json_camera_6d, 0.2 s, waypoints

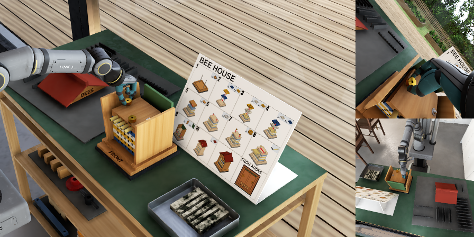R -159 -59 1663, -2 80 60, 70 -42 58, 8, tips 8 25 104, 15 54 105, 5 37 54. Base. Camera 1131, 1 -80 -60
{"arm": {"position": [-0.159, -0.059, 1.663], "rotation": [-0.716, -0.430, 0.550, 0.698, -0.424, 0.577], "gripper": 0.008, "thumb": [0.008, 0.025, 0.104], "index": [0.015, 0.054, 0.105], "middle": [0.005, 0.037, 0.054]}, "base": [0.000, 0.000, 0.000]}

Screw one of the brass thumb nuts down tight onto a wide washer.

{"arm": {"position": [-0.159, -0.059, 1.662], "rotation": [-0.362, -0.569, 0.738, 0.932, -0.209, 0.296], "gripper": 0.000, "thumb": [0.019, 0.044, 0.097], "index": [0.016, 0.037, 0.098], "middle": [0.005, 0.038, 0.052]}, "base": [0.000, 0.000, 0.000]}
